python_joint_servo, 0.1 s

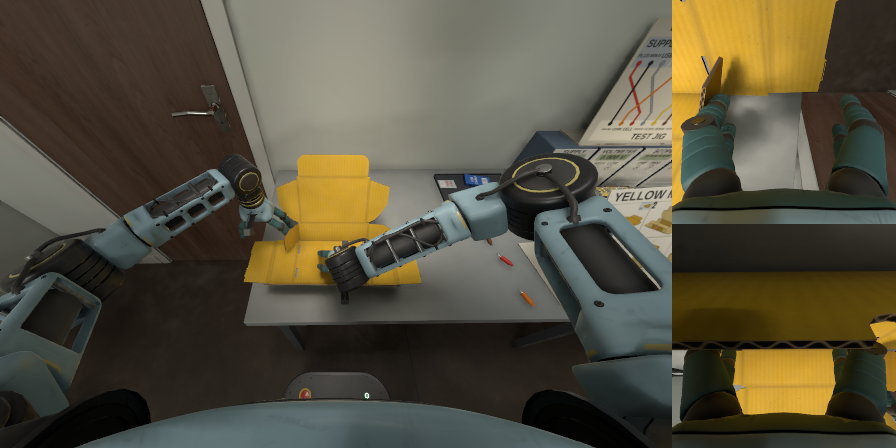R joints 90 14 -122 113 42 -72 27, 436 -21 795, 55 0 -84, 0 100 0, 112, tips 19 -66 131, 19 67 131, -19 66 131, -19 -66 131. L joints 58 41 -65 90 64 -89 -47, 521 206 822, 7 0 -100, 1 100 0, 112, tips 19 66 131, 19 -64 131, -19 -66 131, -19 66 131. Torso joints 661. Base. Head 0 52. Camera 126 1 1354, 62 0 -79, 0 -100 0
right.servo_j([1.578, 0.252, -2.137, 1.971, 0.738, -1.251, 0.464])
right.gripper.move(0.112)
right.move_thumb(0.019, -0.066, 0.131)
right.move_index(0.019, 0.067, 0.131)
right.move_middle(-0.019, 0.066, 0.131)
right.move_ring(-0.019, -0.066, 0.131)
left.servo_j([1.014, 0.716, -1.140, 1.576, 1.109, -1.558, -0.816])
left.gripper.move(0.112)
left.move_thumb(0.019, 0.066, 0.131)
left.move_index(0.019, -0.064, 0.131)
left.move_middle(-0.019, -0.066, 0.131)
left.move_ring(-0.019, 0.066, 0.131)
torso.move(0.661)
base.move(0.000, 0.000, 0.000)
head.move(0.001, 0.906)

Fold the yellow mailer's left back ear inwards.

right.servo_j([1.560, 0.247, -2.152, 1.954, 0.719, -1.236, 0.470])
right.gripper.move(0.102)
right.move_thumb(0.022, -0.054, 0.135)
right.move_index(0.019, 0.054, 0.135)
left.servo_j([0.994, 0.733, -1.140, 1.693, 1.109, -1.594, -0.727])
left.move_index(0.019, -0.066, 0.131)
torso.move(0.660)
head.move(0.003, 0.906)
